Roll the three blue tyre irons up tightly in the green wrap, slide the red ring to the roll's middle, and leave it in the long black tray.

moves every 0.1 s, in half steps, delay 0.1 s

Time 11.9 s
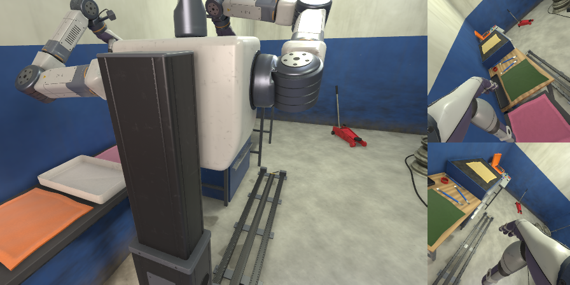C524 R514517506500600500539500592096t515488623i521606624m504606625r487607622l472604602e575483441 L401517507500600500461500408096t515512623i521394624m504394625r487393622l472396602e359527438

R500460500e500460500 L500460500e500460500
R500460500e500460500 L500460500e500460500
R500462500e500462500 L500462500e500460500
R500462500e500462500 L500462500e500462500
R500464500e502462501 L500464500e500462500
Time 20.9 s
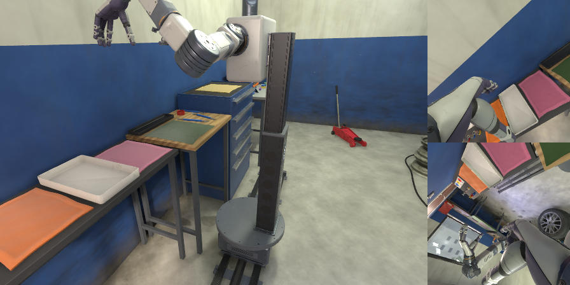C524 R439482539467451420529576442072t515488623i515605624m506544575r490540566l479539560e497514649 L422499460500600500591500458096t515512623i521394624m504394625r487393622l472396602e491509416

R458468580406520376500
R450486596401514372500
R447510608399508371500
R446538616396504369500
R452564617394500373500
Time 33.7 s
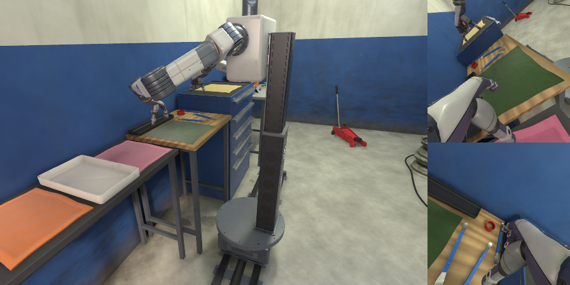C524 R473578642500600500416500555072t515488623i515605624m506544575r490540566l479539560e566554665 L428595540500600500460500408096t515512623i523394624m506394625r490460566l479461560e455533449

R489544481500542500500t500512501i500482498
R485556475500550500500t500513501i500485495
R485556475502552501500t500510496i501487483
R485554475503552499500t500511490i501489486
R485554475501552498500t500512483i501491490
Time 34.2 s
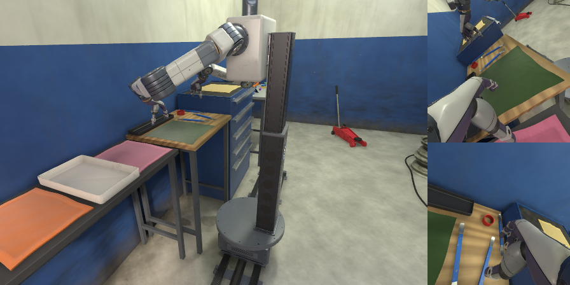C524 R470589637499600500442500582042t515505623i516579613m506544575r490540566l479539560e556567650 L428595539500600500460500408096t515512623i523394624m506394625r490460566l479461560e455533449

R484554477500552500500t501510486i501491498
R486556478500550500500t501511492i501494500
R487554476500550500500t501510497i501495500e460526439
R487554476500552500500t500502499i501497499r500500499e458520438
R483552479502552501500t500504499i501492497m500500497r500501498l500501498e461524422
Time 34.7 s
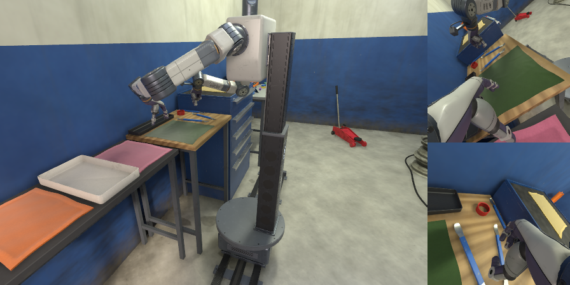C524 R467603631500600500485500599019t517523607i517569608m506544575r490540566l479539560e545575634 L428595539500600500460500408096t515512623i523394624m506394625r490460566l479461560e455533450

R483554479500550500500t500501500i500499500m500499500r500501500l500500499e466528398
R487556476500550500500t501503500m500500501r500500501e467524392
R489552477501548498500t500502499i500499500m500500501r500500501e466512409
R493532486503530499500t501507498i501493497m500500497r500500497l501501498
R495510496t500501500i499501500m501500500r499500500l501500501
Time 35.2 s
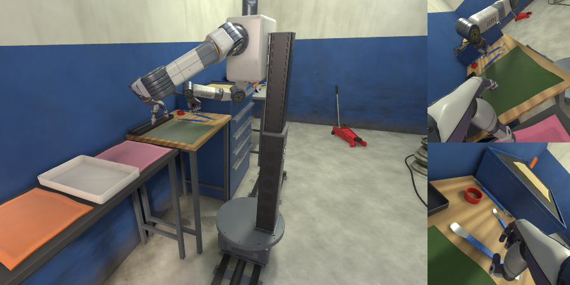C524 R463617626501600500529500596014t517526606i518565607m506543574r490540566l478539559e537579611 L428595539500600500460500408096t515512623i523394624m506394625r490460566l479461560e455533449

Ri499504501m500500501r500500501
Ri499505502
R500502500
R494516504
R492532507
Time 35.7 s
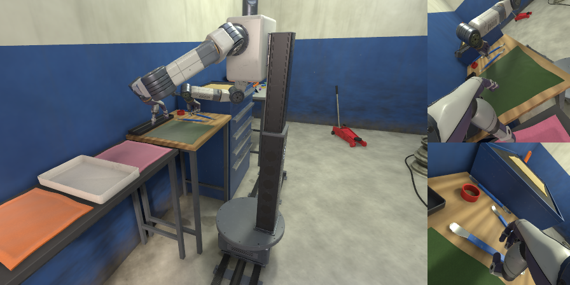C524 R463619626500600501531499595014t517526606i517568608m506543574r490540566l479539560e537579611 L428595539500600500460500408096t515512623i523394624m506394625r490460566l479461560e455533449

R493534506
R496528503
R500524500
R502524501
R500516500
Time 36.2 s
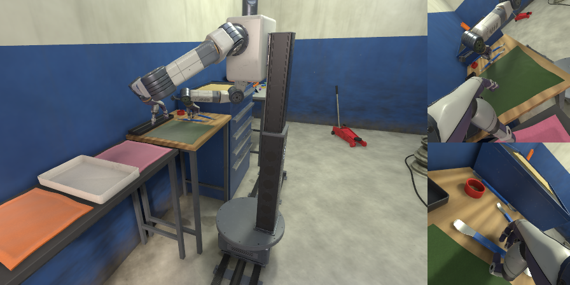C524 R462627627500600501531499595014t517526606i517568608m506543574r490540566l479539560e537580610 L428595539500600500460500408096t515512623i523394624m506394625r490460566l479461560e455533449

hold
hold
hold
R500504500
R500508500
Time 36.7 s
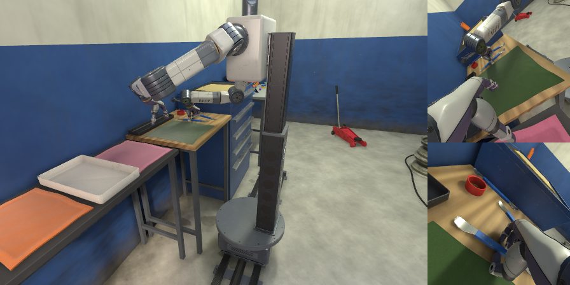C524 R462628627500600501531499595014t517526606i517568608m506543574r490540566l479539560e537580610 L428595539500600500460500408096t515512623i523394624m506394625r490460566l479461560e455533449

hold
R500504500
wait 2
Rt500505501i500496501
hold
R501502498498500499500i500495500
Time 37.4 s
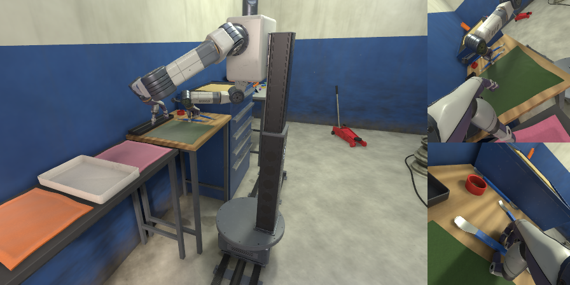C524 R462628627500600501531499595010t517529607i517565608m506543574r490540566l479539560e537580610 L428595539500600500460500408096t515512623i523394624m506394625r490460566l479461560e455533449

Rt500498500i500495500
Ri500495500
Rt500500499i500498499r500500499l500500499
Rt500503498i500498498m500500498r500500498l500500498
Rt501505499i501497499m500500497r500500497
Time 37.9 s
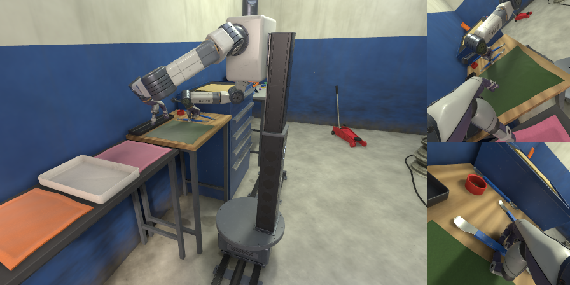C524 R462628627500600500531500595009t517529606i518562607m506543574r490540566l479539559e537580610 L428595540500600500460500408096t515512623i523394624m506394625r490460566l479461560e455533449

Rm500500497r500500497l500500498
Ri501495499m500500497r500500497l500501498
Rt500504498i500494498m500500497
Rt500505497i501493497r500501498l501501498
Rt500506497i501492497m500501498r500501498l500501498
hold
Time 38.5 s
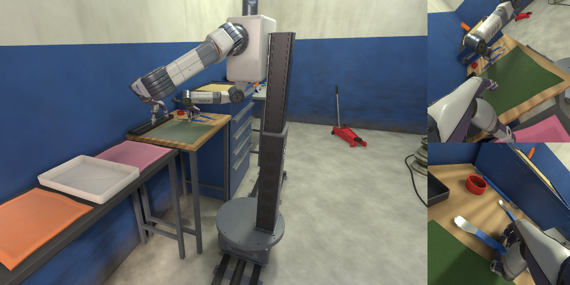C524 R462628627500600500531500595008t517530607i518562608m506544567r490542560l478541554e537580610 L428595539500600500460500408096t515512623i523394624m506394625r490460566l479461560e455533449

Rt501507497i502491496m500501498r499501498l500501498
hold
Rt501509496i502490495m500500497r500501498l500500498
R499500502
R499496502t500510496i501489495m500500498r500501498l500500498
R499490502
R500480500
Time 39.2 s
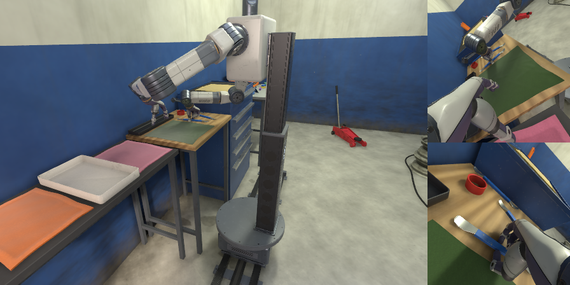C524 R462628627500600500531500595008t518530607i518562608m506545564r490543557l478541552e537580610 L428595540500600500460500408096t515512623i523394624m506394625r490460566l479461560e455533449

R500468500
R500460500
R498454495
R496454485500496500500t500510494m500500499r500500499l500501500
R487464456500482500500
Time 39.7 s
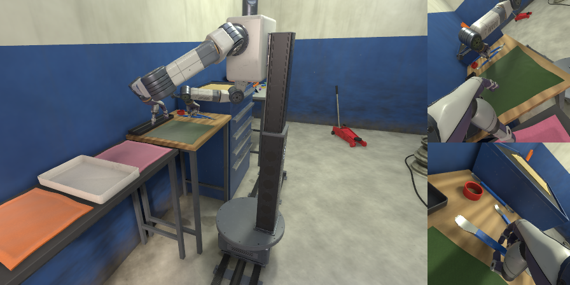C524 R462619626500600500531500595008t518530608i518561608m506545564r490543557l478541551e536579610 L428595540500600500460500408096t515512623i523394624m506394625r490460566l479461560e455533449

R480478429500468500500
R476488409500460500500
R473492403500456500500e490498484
R472494400500456500500e480492495
R471496402500458500500e473488505
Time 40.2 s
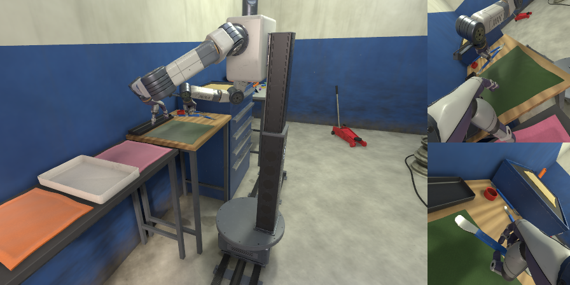C524 R456614606500600500499500600008t518530607i518562608m506545563r490543556l478542551e533579606 L428595539500600500460500408096t515512623i523394624m506394625r490460566l479461560e455533449

R473500408498458499500e467484513
R477506416498460499500e466484517
R484516444500474500500e478488509
R492528470499488502500e487492505
R496536489e491494509
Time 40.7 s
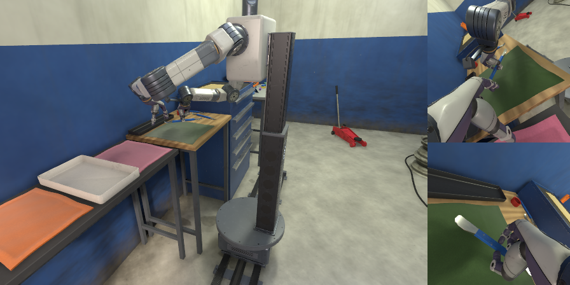C524 R450617585500600501469499595008t518530607i518562608m506545563r490543556l478542551e527575608 L428595539500600500460500408096t515512623i523394624m506394625r490460566l479461560e455533450

R499538497e497498507
R501526503
R500510500498500499500
R500500500
hold
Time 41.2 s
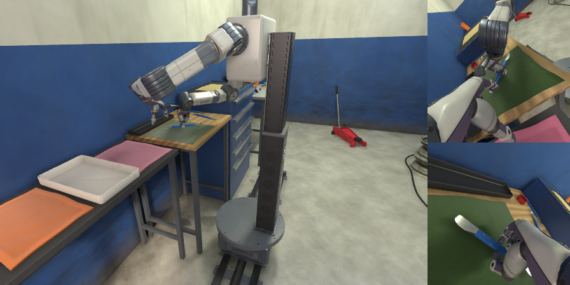C524 R450623585500600500468500595008t518530607i518562608m506545563r490543556l478542551e526575609 L428595540500600500460500408096t515512623i523394624m506394625r490460566l479461560e455533449

R500500500
R500508500
R500516500
R500516500
R502510501
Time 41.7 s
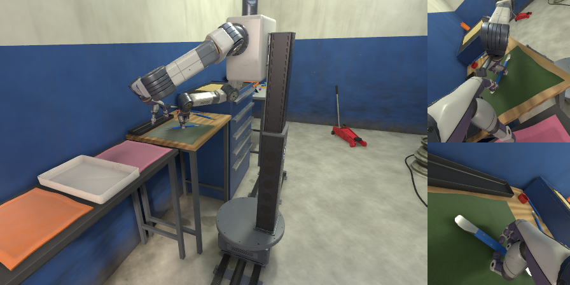C524 R450626585500600500469500595008t518530607i518562608m506545563r490543556l478542551e527575609 L428595540500600500460500408096t515512623i523394624m506394625r490460566l479461560e455533449

R500508500
R500508500
hold
hold
hold
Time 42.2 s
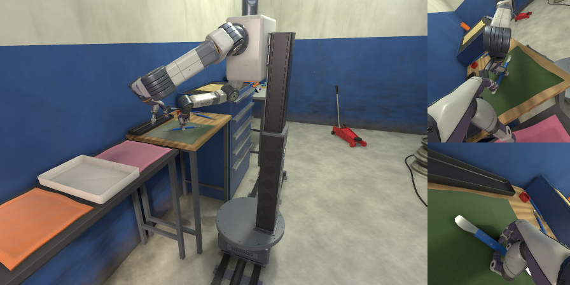C524 R450627585500600500468500595008t518530607i518562608m506545563r490543556l478542551e527576608 L428595540500600500460500408096t515512623i523394624m506394625r490460566l479461560e455533449

hold
R500500500t500505497i501494497
Rt501500500i500499500
Rt500498500i500502500
Rt500495501i500505500
Rt499494500i499507499m500499503r500499502l500499501
Rt499498499i499505499m500500506r500498504l501498505
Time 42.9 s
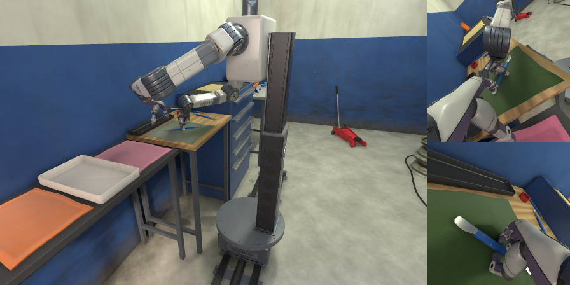C524 R450627585500600500468500595016t517525608i517567608m506544565r490542557l478541552e527576608 L428595539500600500460500408096t515512623i523394624m506394625r490460566l479461560e455533449

Ri500502500m500499507r500499503l501499503
Rm500500506r500499506l501499505
Ri500499500m500500505l501499504
Rr500499505
Rm500500502r500500502l500500502
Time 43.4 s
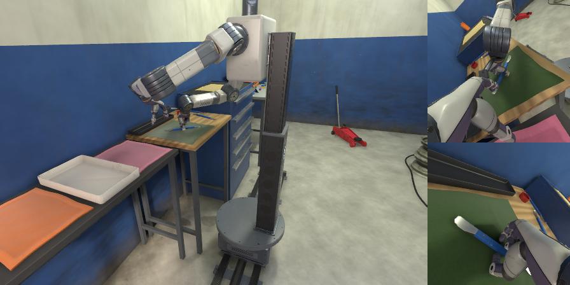C524 R450627585500600500468500595015t517526607i517568608m506544573r490540565l479539558e527576608 L428595540500600500460500408096t515512623i523394624m506394625r490460566l479461560e455533449

Rr500500502l500500501
R500492500
R500480500
R500462500
R500446500
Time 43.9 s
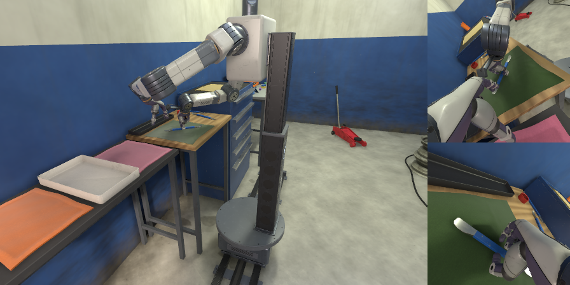C524 R450623585500600500468500595015t517526607i517568608m506544574r490540566l479539559e527575609 L428595540500600500460500408096t515512623i523394624m506394625r490460566l479461560e455533449

R500436509500502500500e488492516
R502438523500506500500
R503452555500512500500
R503478592501520498500
R505496622501526498500
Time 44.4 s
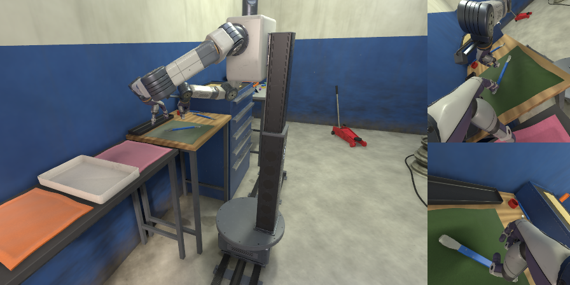C524 R451610599500600500479500598015t517526607i517568608m506544574r490540566l479539559e526574616 L428595539500600500460500408096t515512623i523394624m506394625r490460566l479461560e455533449

R506500633500530500500e518492560
R506500633500530500500e516488560
R505500631500528500500e515486553
R507500631502528501500e513486548
R507502631502530501500e509484546
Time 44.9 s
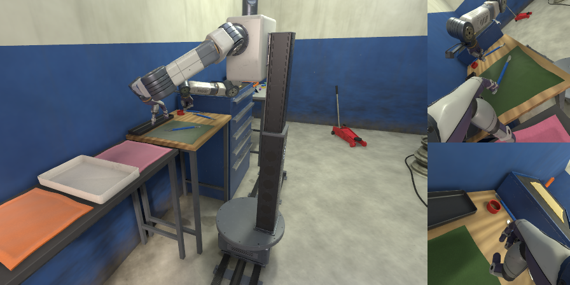C524 R452610634500600500505500600015t517526607i517568608m506544574r490540566l479539559e530571630 L428595539500600500460500408096t515512623i523394624m506394625r490460566l479461560e455533449

R507502631500530500500
R506500633500528500500
R505500631500528500500
R506500629502530501500
R506502624502528501500e481468535
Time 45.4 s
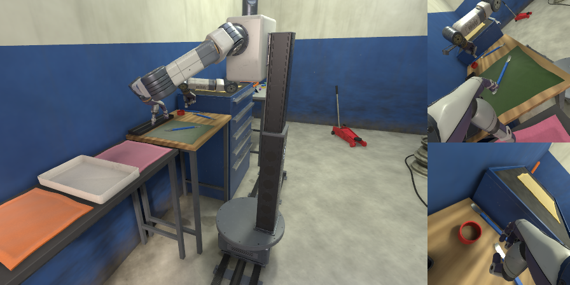C524 R454611665500600500529500596015t517526607i517568608m506544574r490540566l479539559e530566640 L428595540500600500460500408096t515512623i523394624m506394625r490460566l479461560e455533449

R506510613502526501500
R504524586500520500500
R501544545
R507546528i499505501
R512534521i499508501
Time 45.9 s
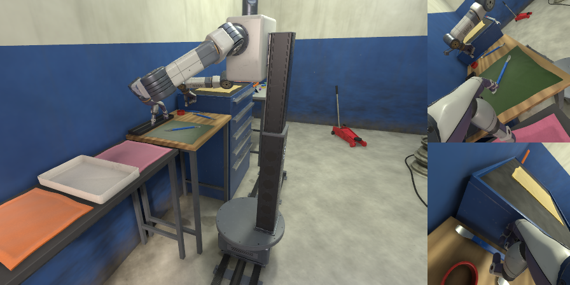C524 R453617680500600502541498591012t517526607i518561607m506544574r490540566l479539559e524561642 L427595538501600500460501408096t515512623i523394624m506394625r490460566l479461560e455533449

Ri499509501
Ri499510501 L502498510499500502500
Ri498511501
Ri498513501
R510506511i498513501
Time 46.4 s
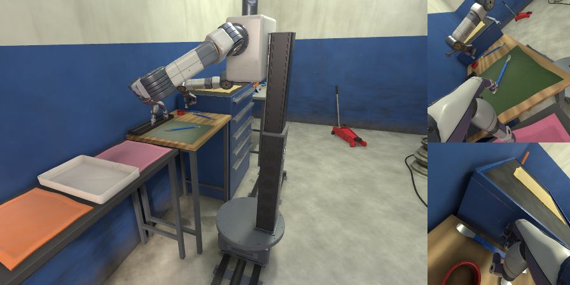C524 R453618680500600503541497591012t517526607i518563607m506544574r490540566l479539559e524561642 L427595539500600500460500408096t515512623i523394624m506394625r490460566l479461560e455533449

R505498494i498513501
R503488475i498512501
R504480458497504501500 L504498502
R524480439497510501500
R554484422497518501500i501494500e546534486
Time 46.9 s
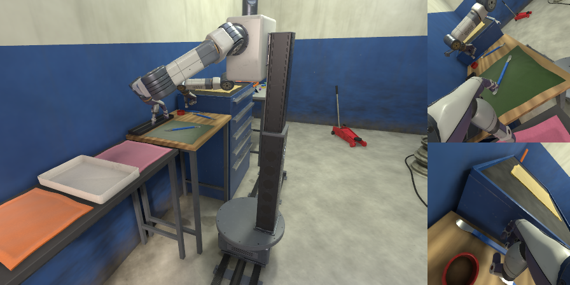C524 R456614670500600501546499589019t517526607i516577608m506544574r490540566l479539559e526564639 L428595540500600500460500408096t515512623i523394624m506394625r490460566l479461560e455533450

R569488429499520502500i501492500e554540483
R548492450499514502500i501492500e535542454
R533494467498512499500e512554395
R533498471499510497500e504546387
R538500471500510496500e510532412
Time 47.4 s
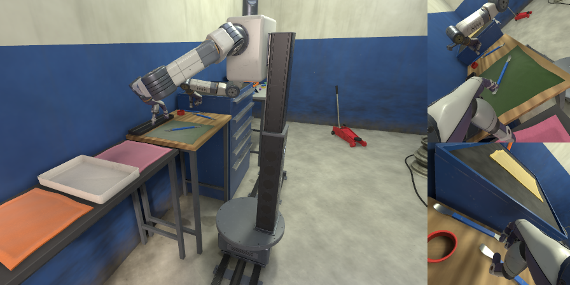C524 R467612660499600499556501583015t517526607i517568608m506544574r490540566l479539559e534576623 L428595540500600500460500408096t515512623i523394624m506394625r490460566l479461560e455533449

R532498473503510499500e510520432
R533498471500510500500e509518429
R547502460500514500500e515518412
R559508450501518498500e523518405
R546528460501514498500e526512439
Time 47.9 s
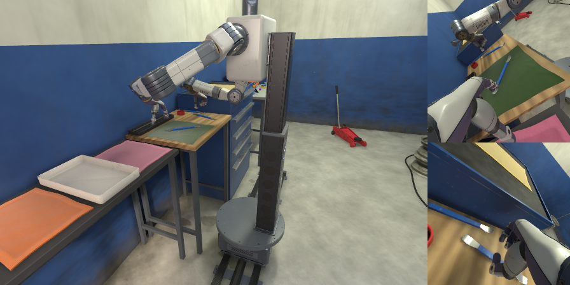C524 R480613649500600500566501575015t517526607i517567608m506544574r490540566l479539559e538581602 L428595540500600500460500408096t515512623i523394624m506394625r490460566l479461560e455533449

R520544481e523508489
R504536497e514504509
hold
R499502502500500500500
hold
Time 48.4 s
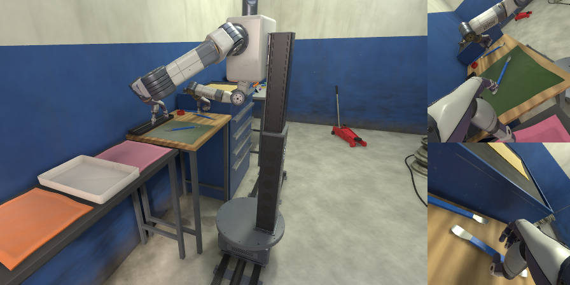C524 R481619648500600500567500574015t517526607i517567608m506544574r490540566l479539559e541582601 L428595540500600500460500408096t515512623i523394624m506394625r490460566l479461560e455533449

hold
hold
R497516496e504500511
R496532494e509502519
R498534495e509502519
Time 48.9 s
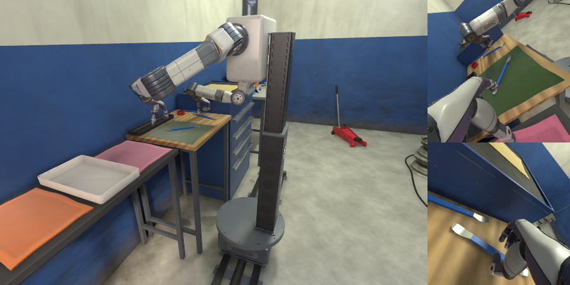C524 R481623647500600500567500574015t517526607i517567608m506544574r490540566l479539559e542582603 L428595540500600500460500408096t515512623i523394624m506394625r490460566l479461560e455533449

R499528497e507500514
R500524500e507500514
R500522500e505500513
R500514500e503500508
hold
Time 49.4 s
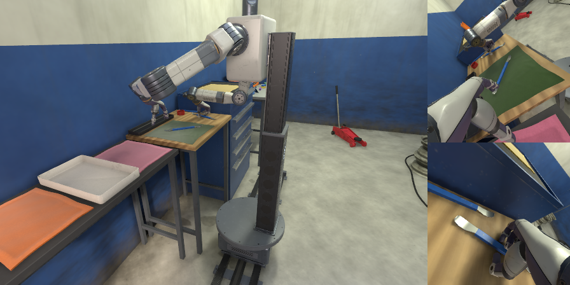C524 R481628647500600500567500574015t517526607i517567608m506544574r490540566l479539559e544582606 L428595539500600500460500408096t515512623i523394624m506394625r490460566l479461560e455533449

R500502500
hold
R500500500i500501500
R500484500
R500466500
R499456502
R500458500i500499500e491500482 L500500500
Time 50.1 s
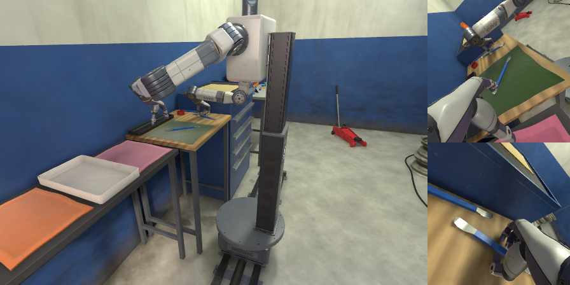C524 R481623647500600500567500574015t517526607i517568608m506544574r490540566l479539559e543582606 L428595540500600500460500408096t515512623i523394624m506394625r490460566l479461560e455533449

R500474500e491500478
hold
hold
R500500500
hold
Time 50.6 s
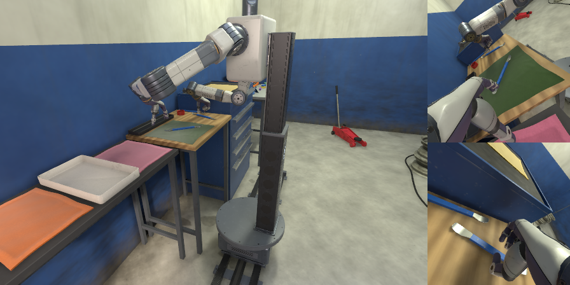C524 R481619647500600500567500574015t517526607i517567608m506544574r490540566l479539559e542582604 L428595539500600500460500408096t515512623i523394624m506394625r490460566l479461560e455533449

hold
R500516500e505500509
R500532500e509500518
R502536501e508500515
R500528500
